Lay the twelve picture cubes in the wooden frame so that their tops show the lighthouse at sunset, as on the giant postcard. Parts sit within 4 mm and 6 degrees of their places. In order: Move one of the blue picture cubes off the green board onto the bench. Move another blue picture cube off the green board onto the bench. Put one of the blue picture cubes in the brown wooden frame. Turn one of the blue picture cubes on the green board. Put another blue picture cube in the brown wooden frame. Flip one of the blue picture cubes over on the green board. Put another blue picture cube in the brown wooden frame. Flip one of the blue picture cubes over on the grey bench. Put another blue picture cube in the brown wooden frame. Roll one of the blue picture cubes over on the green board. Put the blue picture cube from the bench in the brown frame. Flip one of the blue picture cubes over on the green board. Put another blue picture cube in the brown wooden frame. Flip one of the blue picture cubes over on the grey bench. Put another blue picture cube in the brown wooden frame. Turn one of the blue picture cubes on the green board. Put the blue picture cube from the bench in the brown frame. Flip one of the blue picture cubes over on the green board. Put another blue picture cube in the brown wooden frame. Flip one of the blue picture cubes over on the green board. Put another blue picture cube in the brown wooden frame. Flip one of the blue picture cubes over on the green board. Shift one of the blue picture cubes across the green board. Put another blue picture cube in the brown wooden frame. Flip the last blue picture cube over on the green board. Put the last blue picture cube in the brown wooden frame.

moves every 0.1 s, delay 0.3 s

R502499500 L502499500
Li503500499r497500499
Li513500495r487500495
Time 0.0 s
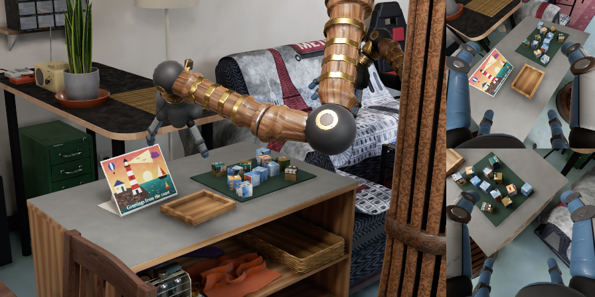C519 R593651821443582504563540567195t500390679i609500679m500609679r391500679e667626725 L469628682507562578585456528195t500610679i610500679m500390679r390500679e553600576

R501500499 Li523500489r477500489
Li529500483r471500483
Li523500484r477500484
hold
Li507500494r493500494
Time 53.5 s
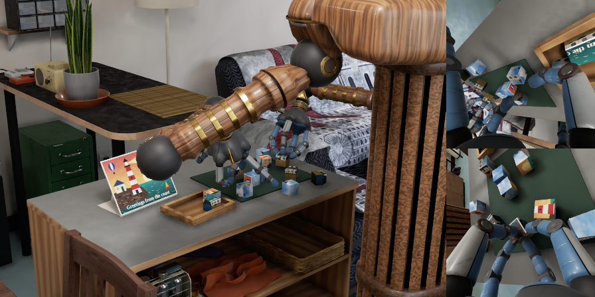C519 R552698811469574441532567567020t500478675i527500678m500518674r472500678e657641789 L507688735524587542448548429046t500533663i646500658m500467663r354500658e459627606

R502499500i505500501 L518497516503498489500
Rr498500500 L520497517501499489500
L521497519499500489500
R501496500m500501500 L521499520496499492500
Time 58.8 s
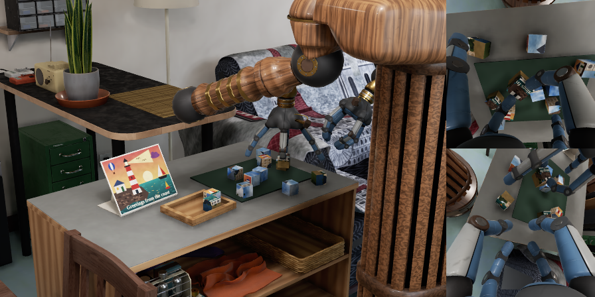C519 R594680800439577480468500595050t500465679i536500679m500535679r464500679e705667747 L547687775499600501484501401033t500526663i628500672m500473663r376500673e470622701

R495502490 L453500453499481500500e480506436
R496502489 L452500453499481500500i497500501e484504434
R496502489 L452500453499481501500i497500501e488502433
R496502489 L452500453499481501500i496500501e493500433
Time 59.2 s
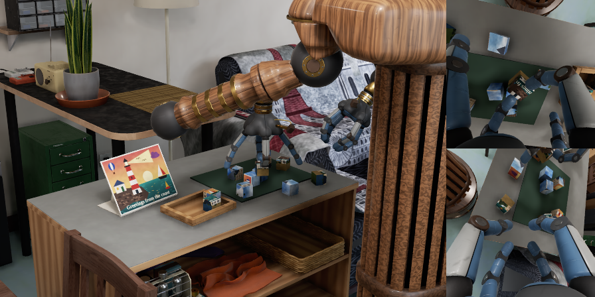C519 R592681797439577480469500595050t500465679i536500679m500535679r464500679e704669744 L528687756500600501511501401033t500526663i626500673m500473663r383500677e458626674

R495503489 L453500453499481500500e498498433
R494504486 L453500454499482500500e502496434
R492505481 L454500455499482500500e506495439
R490507476500501500500 L460500460499484500500
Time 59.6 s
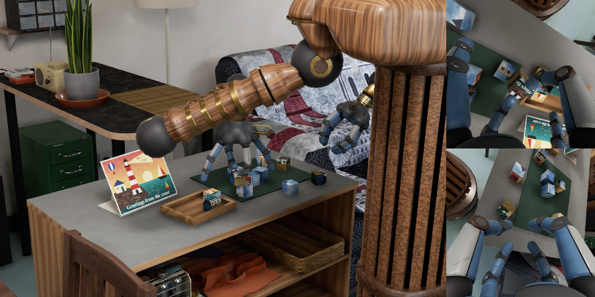C519 R590682793439577480469500595050t500465679i536500679m500535679r464500679e703671741 L507687736500600501538501408033t500526663i619500675m500473663r384500677e453628643

R488509474e494510483 L468500467499487501500
R490512477e496507485 L478504478499491501500
R494513484 L487507487499495501500
R497508492 L495505495499498500500
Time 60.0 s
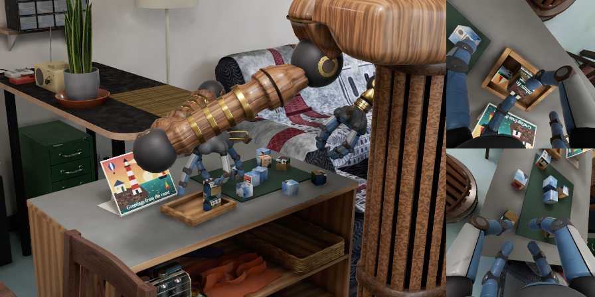C519 R586685785439577481470500595050t500465679i536500679m500535679r464500679e701674735 L485687714501600501564500423033t500526663i616500676m500473663r384500677e456626614

hold
hold
L502499499500500501500
hold
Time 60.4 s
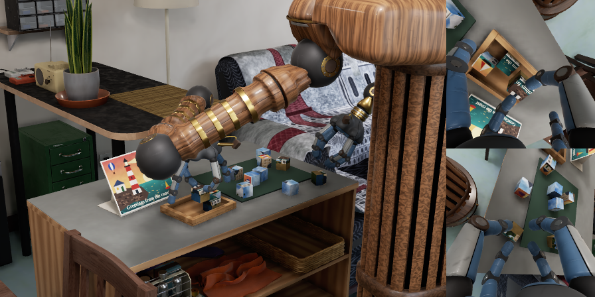C519 R582690777439577481470500595050t500465679i536500679m500535679r464500679e700677730 L478689707500600500571500430033t500526663i616500676m500473663r384500677e459626605

L501499499
hold
hold
R502500500 L501499501
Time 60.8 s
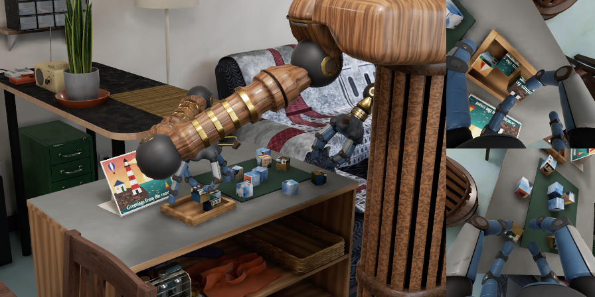C519 R582690777439577481470500595050t500465679i536500679m500535679r464500679e700677730 L478689707500600500571500430033t500526663i616500676m500473663r384500677e459626605

hold
hold
hold
R502507499 L503501499500499500500
R502514500 L504504499
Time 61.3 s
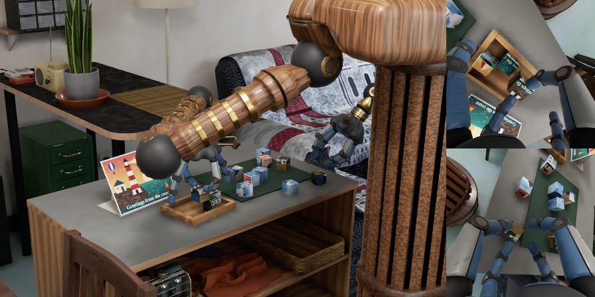C519 R583690777439577481470500595050t500465679i536500679m500535679r464500679e700677730 L478689707500600500571500430033t500526663i616500676m500473663r384500677e459626606

R502520500500501501500 L503508500
R502523500t500502500i496500500m500497500r502500500 L501511500
R502521499t500508500i491500500m500491500r508500500 L502512500
R502516499t500511500i489500500m500489500r511500500e508496502 L502512500
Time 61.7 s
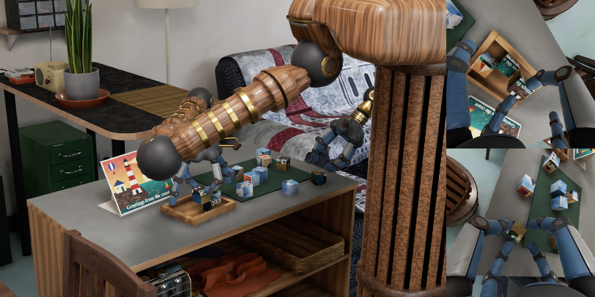C519 R583694777439577481470500595050t500465679i536500679m500535679r464500679e700677728 L479691707500600500572500430033t500526663i616500676m500473663r384500677e459627606

R501508500t500503499i494500498m500495498r505500499e508495506 L502511500
R501502500t500505497i491500495m500491495r509500496 L502509500
Rt500508495i489500494m500487493r510500494 L503509500
Rm500489495 L503508500
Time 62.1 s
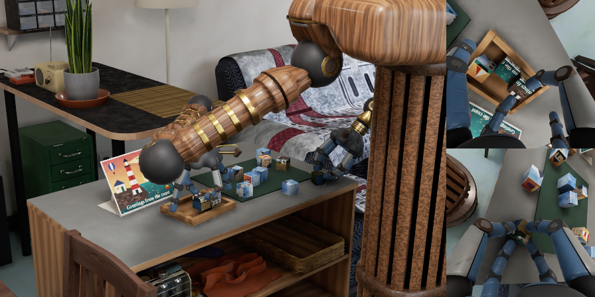C519 R583703778438576481471500596037t500472679i527500680m500529680r472500679e703677725 L479696707500600499572500430033t500526663i616500676m500473663r384500677e460630606

Ri494500498r505500498 L503505499
Rt500507497i497500498m501491496r500500501 L503503499
Rt500505498i499500500m501493498r497500502
hold
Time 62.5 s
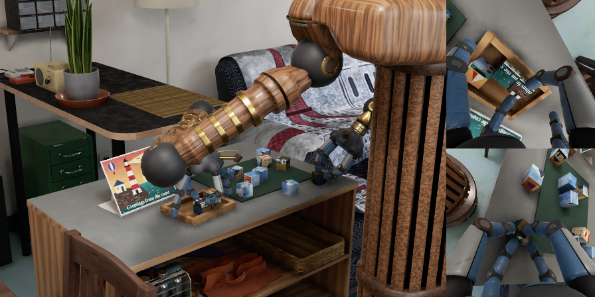C519 R583703778438576481471500596035t500472678i521500676m499527678r481500674e704676726 L480701708500600500572500430033t500526663i616500676m500473663r384500677e461632606

Rm501493497r498500500
Rr500500499
R501499499 Lt500495497m500507496
R501493499501498500500 L501498499t500498499m500502499
R501487499503495500500 Lt500501500m500499500
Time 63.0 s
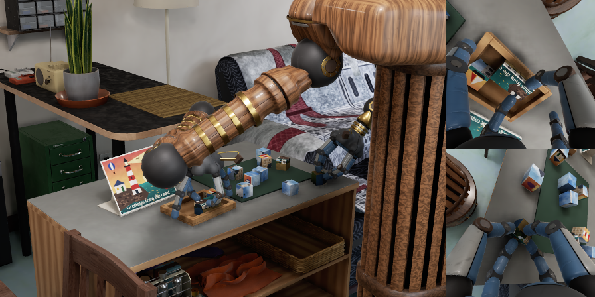C519 R583703778438576481471500596035t500472678i522500676m499527678r479500675e704676726 L480701708500600500572500430033t500526663i616500676m500473663r384500677e462632605

R501485499509489502500i498500499r500500501 Lt500502500
R502486499516481505500 Lt500503500m500497500
R502491500522472507500 Lt500505500i509500496m500495500r491500496
R501496500527466509500t500507497i497500498m501491496r502500499 Lt500505500i516500492m500495500r483500491
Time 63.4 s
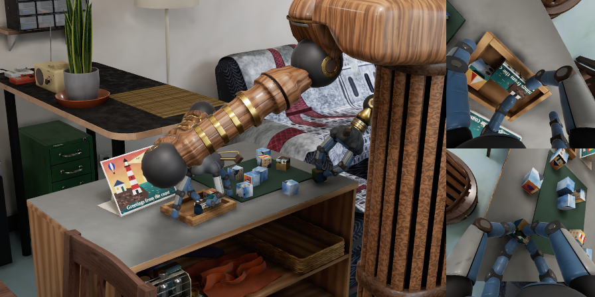C519 R583699777439577481466496594035t500472678i521500676m500527678r479500674e704676728 L480701708500600500572500430033t500526663i616500676m500473663r384500677e462632605

R501499500530464510500t500508496i496500498m501490495r503500498 L501498500i517500490r479500487
R501499499530463510500r503500498 L501497500i516500489r481500487
R502499499531462510500i497500499 L501496500i514500489r487500490
R502499500531462510500m500490495 L501496499i512500491r491500493
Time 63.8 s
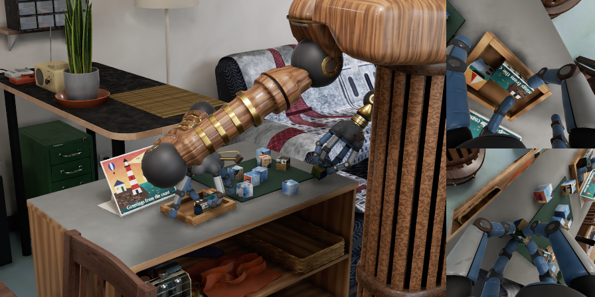C519 R583696778439577481432461562035t500472678i520500675m500527678r479500675e710670735 L480701708500600500572500430044t500532663i627500671m500468663r373500672e462632605

R501499500531462510500e512483515 L501497499i506500496
R501499499531462510500 L501497499501500500500i504500497r495500496
R501498499531462511500 L501497500
R501498499531463511500 L501497500r498500498
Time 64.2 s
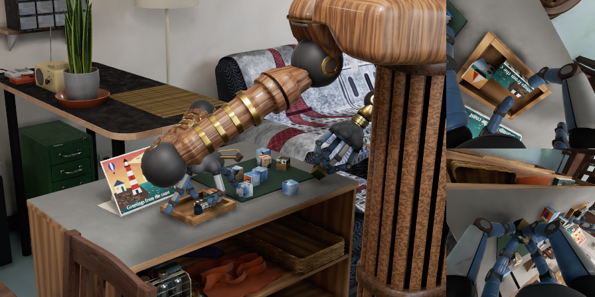C519 R583696778438576481422437502035t500472678i519500675m500527678r480500674e718661743 L480700708500600500572500430046t500533663i642500660m500467663r358500661e461632605

R501499499531464510500 L501497500
R501499500530464510500 L500496499
R501498500530464510500 L500496499
R501499499530465510500 L501496500
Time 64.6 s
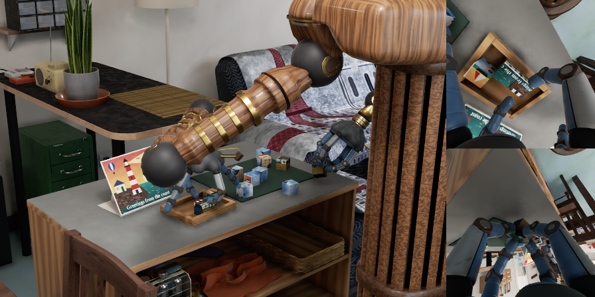C519 R583696777437575481452443434035t500472678i519500675m500527678r480500674e723653750 L480699708500600500572500430046t500533663i646500658m500467663r354500658e462631605

R501504499526471508500 L506489506503503500500
R502509500520477506500t500506497i498499499m500492496r502499499 L512481514508506500500
R502513499512486504500t500502499i499500500m500497499r501500500 L520480524513510499500e500502501
R501514499506493502500t500499500i501500500m500501500r499500500 L526482534518514498500e504508500
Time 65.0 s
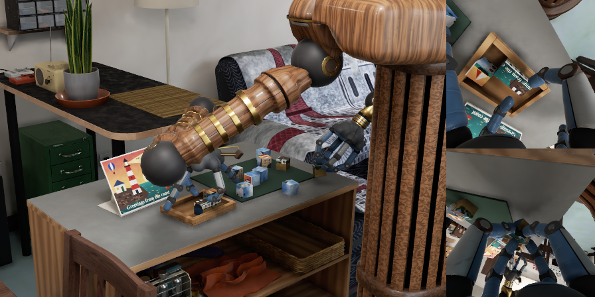C519 R583696777436575481510483402035t500472678i519500675m500527678r480500674e726644757 L480697708500600501571501430046t500533663i646500658m500467663r354500657e461631605

R501509499t500499500m500501500r498500500 L531482541522516497500e509514499
Rt500498500i503500500m500502500r497500500 L534481545524518496500e512518498
Rt500498499i503500500m500502499r497500500 L535480546525518494500e514521500
Rt500495500i507500501m500505500r494500501 L535480547525518493500e514522503
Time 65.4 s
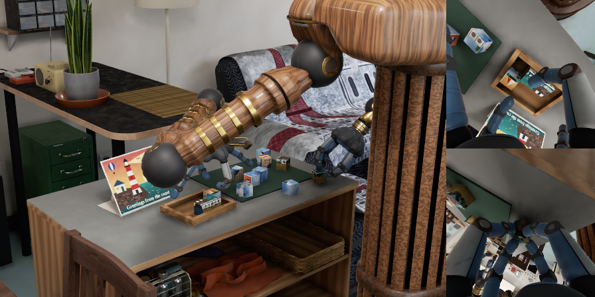C519 R583702777436575480530500404038t500471678i519500675m500528679r480500674e727643758 L489689722504597522558516420046t500533663i646500657m500467663r354500657e462632606

R500499500i510500502m500505500r491500502 L534483548523518492500e511521511
Ri511500503r491500504 L534485548520518492500e508521522
R502495500501500501500r492500503 L532492547513517495500e512530540
R503490501502499501500i505500502m500501500 L531499545505516500500e519539558
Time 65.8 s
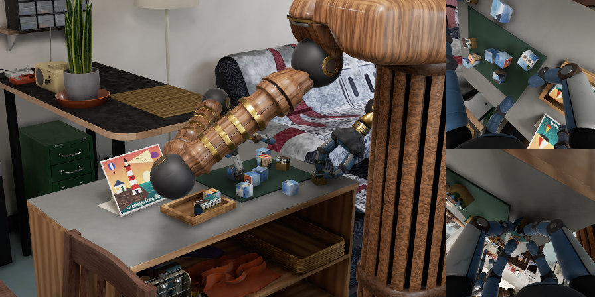C519 R583702777436575481529500404045t500467678i524500675m500532678r475500675e727643758 L505680743522583551538541417046t500533663i646500657m500467663r354500657e466640607

R506485503505497501500r497500501 L529504539498514503500e519533565
R509481506508496501500i502500501 L524507532494511506500e504510562
R511478507510496501500 L521509527493509508500
R511478507510495501500 L519509525492509509500
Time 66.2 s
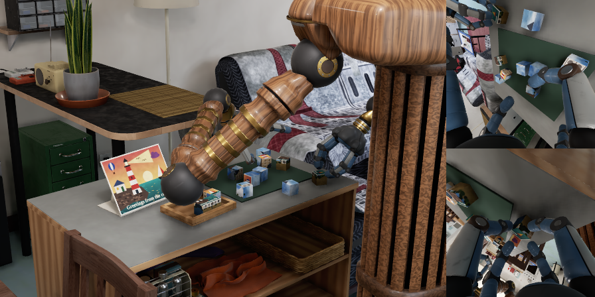C519 R584699778436574482530503405049t500465678i534500678m500534678r466500678e728642758 L519677764539575553518550415046t500533663i646500657m500467663r354500657e471652625

R514479509513493501500 L519510526492510509500
R518480513517491500500 L520511529492510510500
R521481515520490500500e518481495 L522511529492510511500
R521483515520490501500 L522510529492510512500
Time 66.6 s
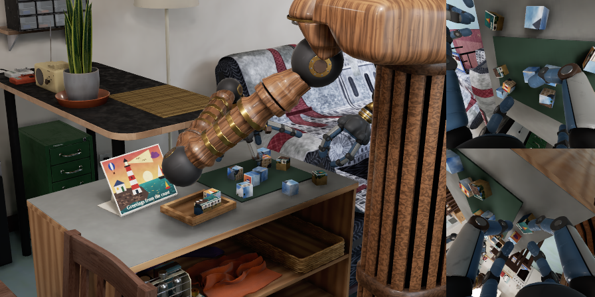C519 R588691781436576487536515408049t500465678i535500679m500535678r466500678e733636759 L527681774538584539502542409046t500533663i646500657m500467663r354500657e469650651

R519487514518491500500 L523511530492511513500e513470569
R518491512517491499500 L524512531492511513500e521469570
R516493511516492499500 L524513532492511513500e529471568
R512494508513494499500e511477501 L525513532493512514500
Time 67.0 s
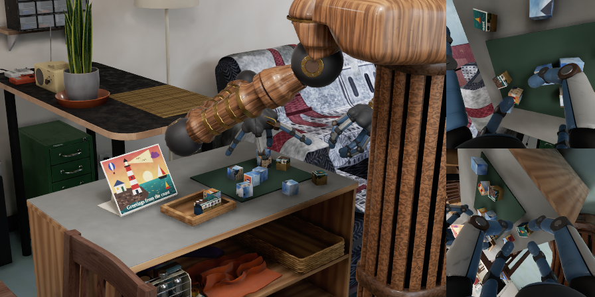C519 R597682789436577501550542424049t500465678i535500679m500535678r466500678e741627756 L537688789527594519478526406046t500533663i646500657m500467663r354500657e469639680

R509496505509496499500e508472508 L524511530494512514500
R504498502e503482508 L517508522496508511500
L509506513498505507500
R499498498501500500500 L502502504
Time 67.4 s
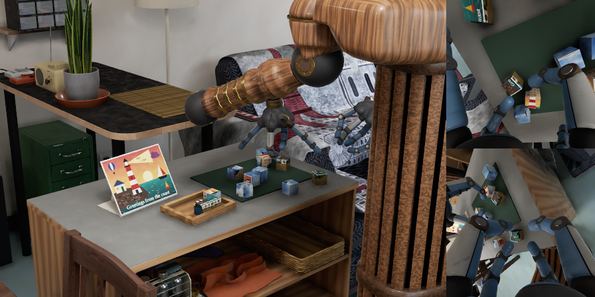C519 R604680795437577511558556441049t500465678i535500679m500535678r466500678e747619754 L547694803509600503458507410046t500533663i646500657m500467663r354500657e480626710

hold
R499499498500500500500
hold
hold
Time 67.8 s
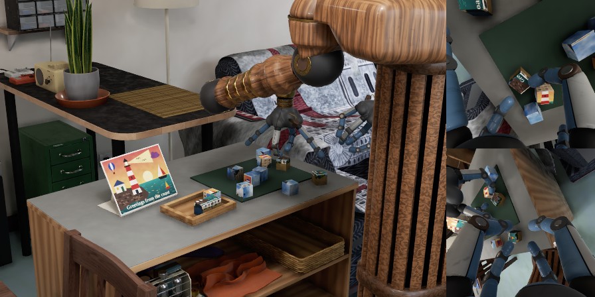C519 R605680796437576512559558443049t500465678i535500679m500535678r466500678e748614756 L550696808500600499452499412046t500533663i646500657m500467663r354500657e491621723

hold
hold
R499499498 L499499498
R498499497 L498499498
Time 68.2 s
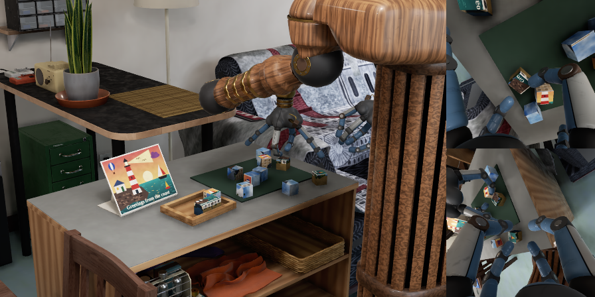C519 R604680795437576512558557443049t500465678i535500679m500535678r466500678e748614756 L550696808501600500452500412046t500533663i646500657m500467663r354500657e491621722

hold
hold
L500500498
R499499499 L500502498
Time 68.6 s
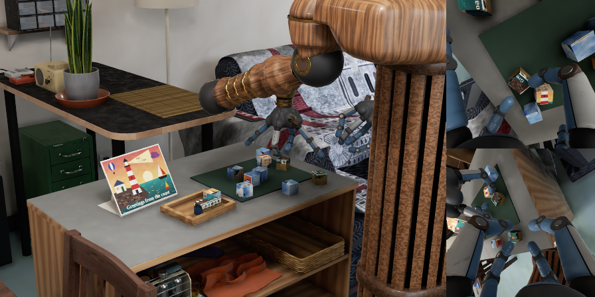C519 R604680795437576512558557443049t500465678i535500679m500535678r466500678e748614756 L550696808501600500452500412046t500533663i646500657m500467663r354500657e490621722

R498499499499500500500 L500505498500499500500
R498499498499501500500 L500509499
R498499498499501500500 L500512499501499501500t500499500m500503500
R497499498499501500500 L500510498501499501500t500493500m500505500
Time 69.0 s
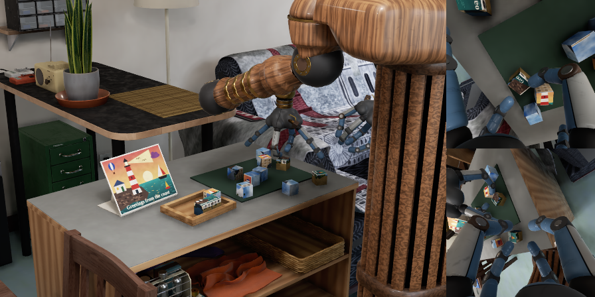C519 R604680795437576512558557443049t500465678i535500679m500535678r466500678e748614756 L550697808501600500452500412046t500533663i646500657m500467663r354500657e490621722

R497499499499501500500 L500506498t500491500m500505500
Lt500494500m500506500
R498499498499500500500 L500500499t500499499m500502499
R497500498499501500500 Lt500498498i497500502m500505497r503500503
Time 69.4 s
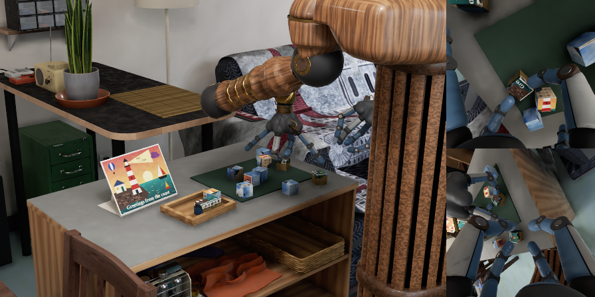C519 R603680795437577511558556441049t500465678i535500679m500535678r466500678e747615757 L550702808500600500453500412039t500529663i646500657m500470663r354500657e492624722

R497500499499501500500 Lt500497497i493500506m500505496r507500506
R498499498499501500500 Li492500506m500505497r507500506
R498499498499501500500 L500499498i494500505
R498499498499500500500 L499494497500499500500t500496498i493500505m500505497r506500504
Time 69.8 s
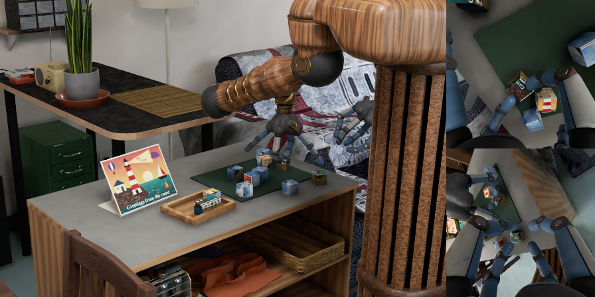C519 R602680795437577511557555439049t500465678i535500679m500535678r466500678e746615757 L550702808500600500453500412034t500526663i644500659m500473663r355500658e492624722

R498499499499500499500 L496486494500498500500i493500505m500506497r507500505
R498500499499501499500 L490474486500496500500t500495498i492500505m500507497r508500506
R497500498498501500500 L483467477500493500500t500495497i492500505m500508496r508500505e476491485
R496499497498501500500 L474470466500489500500i492500505r508500505e469495475
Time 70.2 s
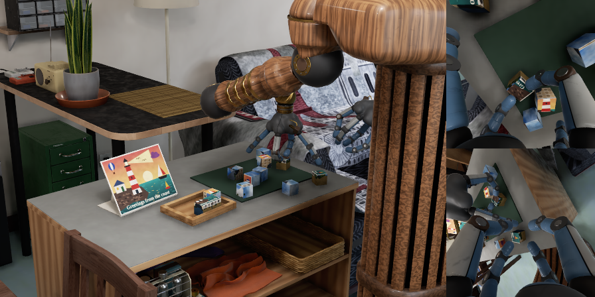C519 R602680795437577510557554438049t500465678i535500679m500535678r466500678e746616758 L550700808500600500454500411033t500526662i636500665m500473662r363500665e491624721

R494499497497502500500 L467479456500485500500t500494496i492500504m500509495r507500504e465503464
R491500497495503500500 L463489449499483499500i492500504r508500504e465510455
R488500498494504499500 L460496447499482499500i493500504r507500504e468513450
R487500498493505499500 L460500446499482500500i495500503r507500503e472514447
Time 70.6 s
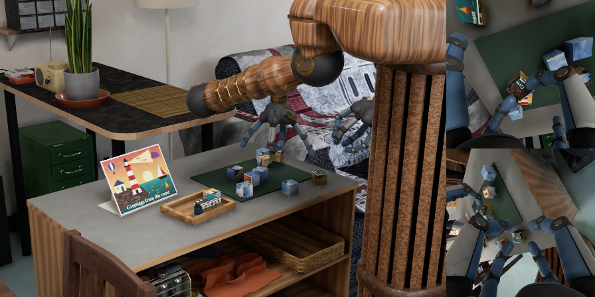C519 R600680795438578509556552435049t500465678i535500679m500535678r466500678e744616759 L542688796499600501466501406033t500526663i626500671m500473663r373500671e481621714

R487501498492505499500 L460501446498482500500i495500503r506500503e475513445
R488501498492505499500 L460499446498482500500e475504445
R486500497492506499500 L460500446498482500500e472491444
R480501496489508498500 L460500446499482500500e476491441
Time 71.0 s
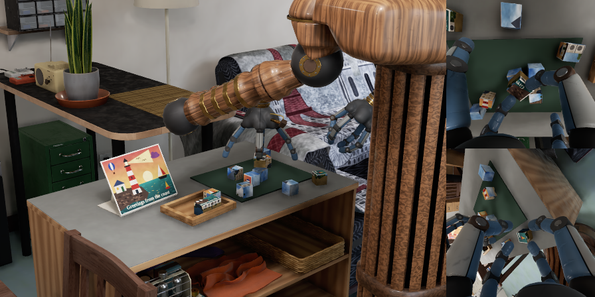C519 R596680794439579505552546428049t500465678i535500679m500535678r466500678e740618763 L527687776500600502489502401033t500526663i619500675m500473663r380500675e466627691

R473502496484510497500 L460500445499482500500
R462503495478515495500 L459500445499482500500
R453504495473519493500 L460500447498482500500
R448505494471521491500 L463500451498483500500e499500441
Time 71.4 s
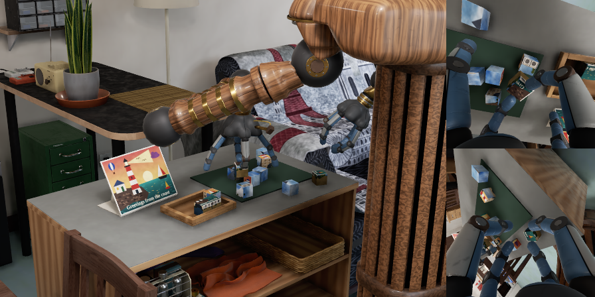C519 R588681793441581498544530415049t500465678i535500679m500535678r466500678e733622769 L508687750500600502520502402033t500526663i616500677m500473663r384500677e455626664

R447505494471522489500 L467500455499484500500e501497445
R446505493471523488500 L468499456499485500500
R446504493471523486500 L470499456499486500500
R446504493471523485500e430501520 L470499458499486500500e508493452
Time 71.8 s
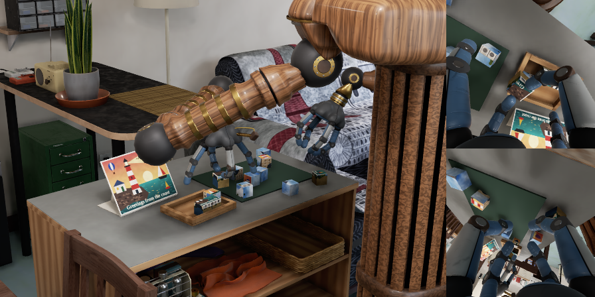C519 R567684790448583480518488402049t500465678i535500679m500535678r466500678e710628783 L492687728500600501545501411033t500526663i616500677m500473663r384500677e454629635

R448505494473522484500e433498515 L472500461499487500500e502477457
R453505495476519484500e437498509 L475501464499488500500e502476462
R466505496483514488500e453500504 L482503474499491500500
R480506498491509493500e472501501 L490506484499495500500
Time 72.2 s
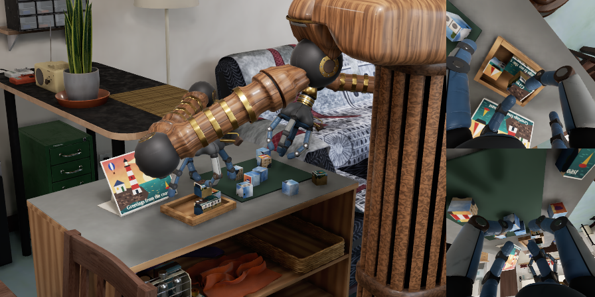C519 R544686786457580459477447419049t500465678i535500679m500535678r466500678e680631793 L478687710500600501563501422033t500526663i616500677m500473663r384500677e457627610

R493504500496505498500r499500500 L497504493
hold
R502499500 L502498500500500501500
hold
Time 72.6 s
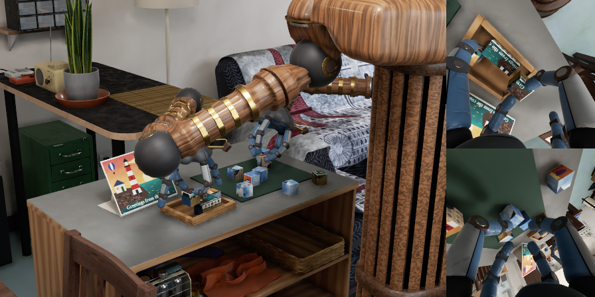C519 R530688784462577449454436438049t500465678i535500679m500535678r466500678e660630796 L471689700500600500571500430033t500525663i616500677m500473663r384500677e460622597

hold
hold
R502499500
R503499500 L502499500
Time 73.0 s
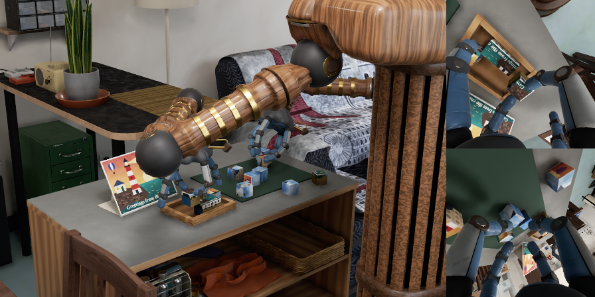C519 R530689784461576449454436439049t500465678i535500679m500535678r465500679e659631795 L471689700500600500571500430033t500526663i616500677m500473663r384500677e460622596

hold
L502499500
hold
hold
